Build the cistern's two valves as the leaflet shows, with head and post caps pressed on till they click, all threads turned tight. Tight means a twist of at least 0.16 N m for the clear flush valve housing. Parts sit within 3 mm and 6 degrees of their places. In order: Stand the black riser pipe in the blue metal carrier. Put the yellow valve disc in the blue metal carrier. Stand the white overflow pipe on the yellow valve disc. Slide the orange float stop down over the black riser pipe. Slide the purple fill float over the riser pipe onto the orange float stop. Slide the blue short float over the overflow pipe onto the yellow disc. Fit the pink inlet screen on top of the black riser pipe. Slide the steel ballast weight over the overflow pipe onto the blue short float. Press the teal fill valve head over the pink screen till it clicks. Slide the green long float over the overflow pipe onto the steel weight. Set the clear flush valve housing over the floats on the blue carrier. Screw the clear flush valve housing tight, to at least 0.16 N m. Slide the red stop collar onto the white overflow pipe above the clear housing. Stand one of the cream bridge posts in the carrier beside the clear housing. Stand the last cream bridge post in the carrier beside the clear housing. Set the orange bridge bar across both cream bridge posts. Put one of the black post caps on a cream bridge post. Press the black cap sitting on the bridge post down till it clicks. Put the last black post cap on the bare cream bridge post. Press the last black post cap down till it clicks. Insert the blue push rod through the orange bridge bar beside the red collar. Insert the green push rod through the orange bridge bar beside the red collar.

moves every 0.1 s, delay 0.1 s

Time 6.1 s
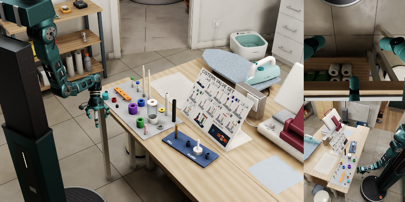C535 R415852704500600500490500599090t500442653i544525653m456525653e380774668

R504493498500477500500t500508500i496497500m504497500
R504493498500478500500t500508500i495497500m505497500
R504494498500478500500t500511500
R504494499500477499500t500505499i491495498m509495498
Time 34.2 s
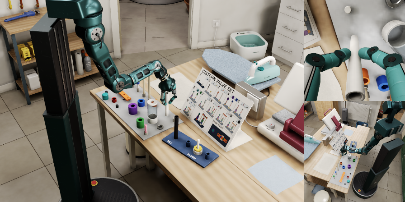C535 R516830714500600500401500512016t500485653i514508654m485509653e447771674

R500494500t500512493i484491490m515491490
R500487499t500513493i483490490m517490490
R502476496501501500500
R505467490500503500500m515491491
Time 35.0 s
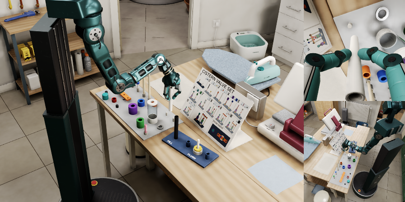C535 R522813701500600500403500525014t500486652i513508652m486508652e449771672

R525481448499514500500
R525484448499514500500
R524487448499514500500
R525489447499515500500
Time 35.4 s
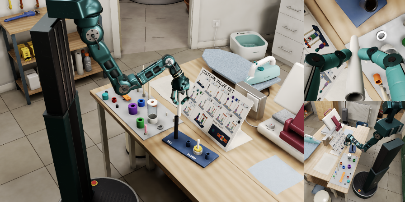C535 R532805677500600501411499545014t500486652i513508652m486508652e456769667

R525492446499515500500
R526495446500514499500
R526498446500514499500
R524500447499514500500
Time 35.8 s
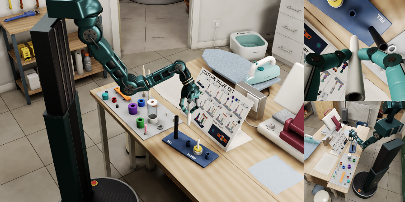C535 R544802654500600501423499563014t500486652i513508652m486508652e466765661

R522502453499513500500
R518504462499511499500
R512505475499507499500
R506506487500503500500
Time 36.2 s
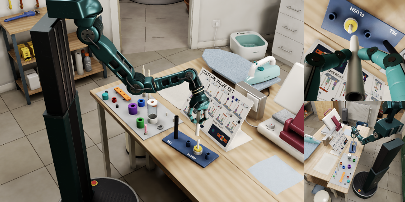C535 R552803634500600500435500576014t500486652i513508652m486508652e476759653

R502504496500501500500
hold
hold
hold
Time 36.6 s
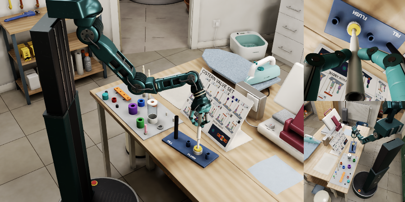C535 R553805632500600501437499577014t500486652i513508652m486508652e477758652

R500503499499500500500
R500506499498500500500
R500508500
R500510500
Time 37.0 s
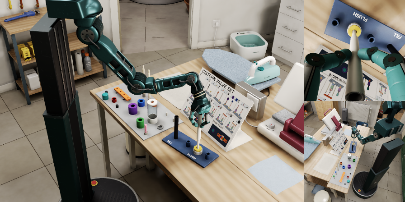C535 R553807632500600499437501577014t500486652i513508652m486508652e477758652

R500517500
R500523500
R500526500
R500524500
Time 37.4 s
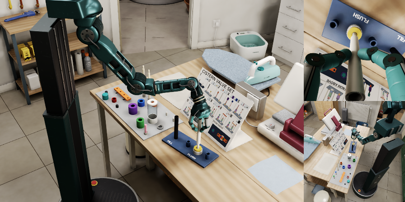C535 R553815632499600499437501577014t500486652i513508652m486508652e477759652

R500517500
R500510500
R500504500
hold
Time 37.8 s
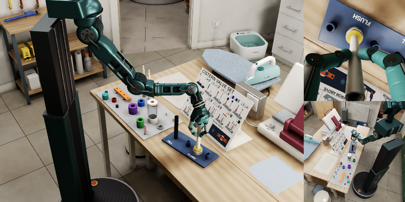C535 R553822632500600499437501577014t500486652i513508652m486508652e477759652

hold
Rt500506497i492495496m508495496
Rt500500501i499500500m501500500
Rt500499500i501500500m499500500
Rt500499500i501501500m499501500
Rt500498499i502501499m498501499
R500501500t500497499i502501499
Rt500494500i505503500m495503500
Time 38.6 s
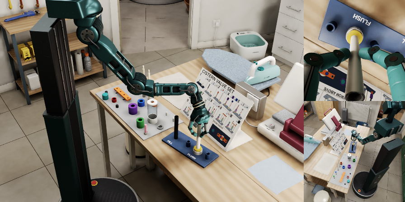C535 R553822632500600499437501577019t500483652i515509652m484509652e477759652

hold
Rm498501500
Rm500500501
R500496500
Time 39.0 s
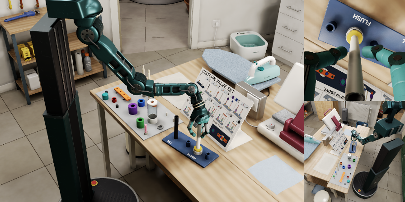C535 R553822632500600499437501577029t500478653i520511653m480512652e477759652

R500490500
R500479500
R500465500
R498458507500497500500t500495500i504502500m496502500
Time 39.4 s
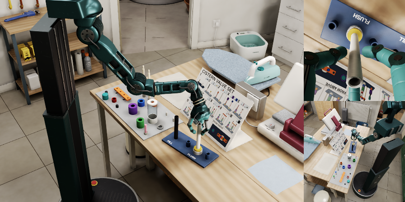C535 R553815632500600499437501577029t500478653i520512653m480511653e476759652

R493459521500492500500t500492500i506503500m494504500
R488472537501486501500
R484490549501482501500
R480504555501479501500t500499500
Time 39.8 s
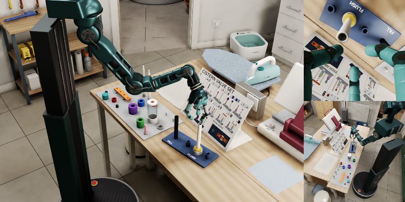C535 R550800644500600499426501567042t500470653i525514653m475514653e474761655

R479510556502478501500
R478511555502479501500
R477512553502479501500
R476514552502478500500
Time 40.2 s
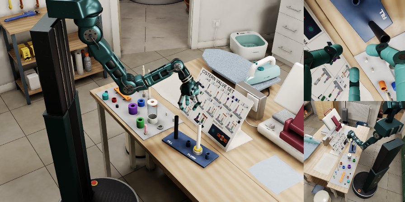C535 R540804668499600501408499540043t500470653i526515653m474515653e464766663

R475515552502479500500
R473516552502479500500
R472518552502478500500
R472520551502479500500
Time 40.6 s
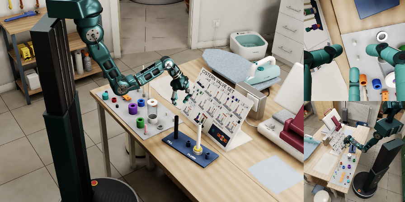C535 R529811691499600502400499507043t500470653i526515653m474515653e454770667

R471521550502479500500
R469523548502479500500
R469524547502479500500
R468525547503479500500
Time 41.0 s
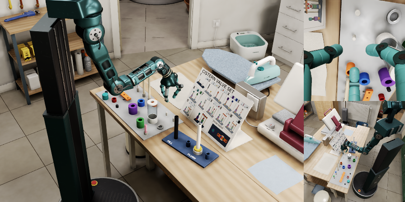C535 R516821713498600503403499475043t500470653i526515653m474515653e447772670

R467525546503480500500
R468525542502481500500
R472523536502483499500
R480519527502488499500
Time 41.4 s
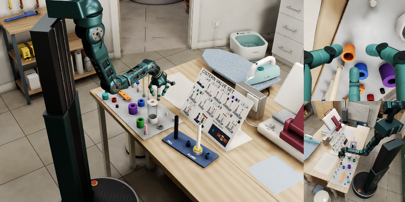C535 R502832733497600505415500447043t500470653i526515653m474515653e443772673

R488514516502493500500
R495508507
R499504501
R500501499500500500500
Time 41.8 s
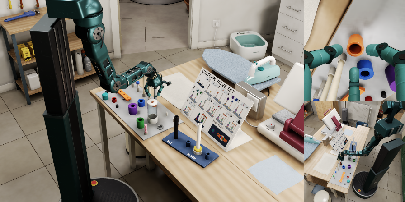C535 R497837739497600506420501440043t500470653i526515653m474515653e442772675

hold
hold
R500504500
R500508500
R501513500
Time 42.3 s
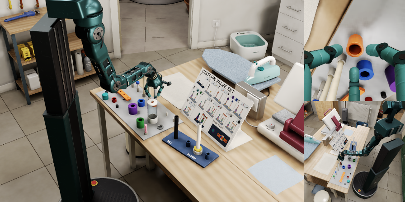C535 R497838739497600506420501440043t500470653i526515653m474515653e442772675

R501517500t500503500i497498500m503498500
R500515500t500505500i495497500m505497500
R500509500501499500500t500505500m505497500
R500504500t500505500i495497500m506497500
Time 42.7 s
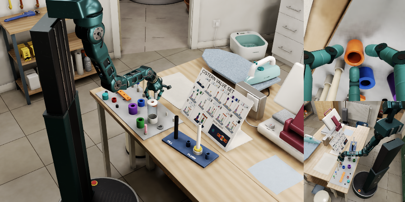C535 R497844739497600506420501440038t500472653i524514653m476514653e443771676

R500501500500500500500t500505500i495497500m506497500
Rt500505500i495497500m506497500
Rt500503499i495497498m505497498
R500500500t500507496i490494494m510494494
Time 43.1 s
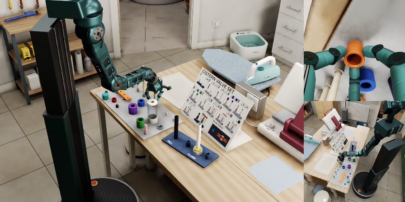C535 R497845739497600507421501439030t500477653i520512654m480511654e443771676

R500494499t500511494i485491491m515491491
R502485497500501500500i486492492
R510477487500506500500
R518471474500512500500
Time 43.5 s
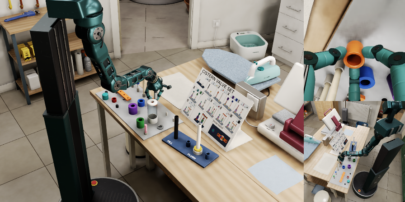C535 R498842739497600506420501440028t500477652i519511652m481511653e443771675

R524470461499516500500t500510496
R529472453499520500500
R529473448499522500500
R527472447499522500500
